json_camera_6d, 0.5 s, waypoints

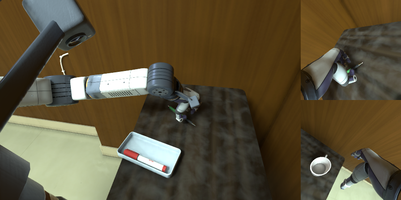R 29 150 123, 6 77 64, 97 10 -20, 96, tips 15 -12 123, 21 106 124, 4 106 125, -13 107 122, -28 104 102. L 131 58 652, 7 77 63, -78 44 -45, 13, tips 17 -28 106, 17 -67 108, 6 -44 74, -10 -40 66, -22 -39 60. Camera 1313, -6 -77 -64
{"right": {"position": [0.029, 0.150, 0.123], "rotation": [0.217, -0.632, 0.744, 0.975, 0.096, -0.203], "gripper": 0.096, "thumb": [0.015, -0.012, 0.123], "index": [0.021, 0.106, 0.124], "middle": [0.004, 0.106, 0.125], "ring": [-0.013, 0.107, 0.122], "little": [-0.028, 0.104, 0.102]}, "left": {"position": [0.131, 0.058, 0.652], "rotation": [0.623, 0.464, -0.629, -0.779, 0.437, -0.449], "gripper": 0.013, "thumb": [0.017, -0.028, 0.106], "index": [0.017, -0.067, 0.108], "middle": [0.006, -0.044, 0.074], "ring": [-0.010, -0.040, 0.066], "little": [-0.022, -0.039, 0.060]}}

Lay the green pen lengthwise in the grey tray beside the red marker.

{"right": {"position": [0.029, 0.150, 0.123], "rotation": [0.217, -0.632, 0.744, 0.975, 0.096, -0.203], "gripper": 0.096, "thumb": [0.015, -0.012, 0.123], "index": [0.021, 0.106, 0.124], "middle": [0.004, 0.106, 0.125], "ring": [-0.013, 0.107, 0.122], "little": [-0.028, 0.104, 0.102]}, "left": {"position": [0.132, 0.077, 0.668], "rotation": [0.624, 0.464, -0.629, -0.779, 0.436, -0.451], "gripper": 0.013, "thumb": [0.017, -0.027, 0.106], "index": [0.017, -0.067, 0.108], "middle": [0.006, -0.044, 0.074], "ring": [-0.010, -0.040, 0.066], "little": [-0.021, -0.039, 0.060]}}
